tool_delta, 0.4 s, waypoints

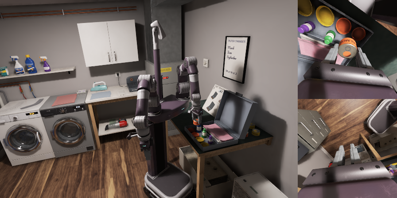R -54 661 792, 9 100 0, 5 0 100, 20. L 349 728 1281, 9 99 11, -51 -5 86, 55. Base. Camera 1724, -3 37 93, 100 8 0

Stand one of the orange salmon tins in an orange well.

R500500500500500500500 L545482546507495503490 B500500500
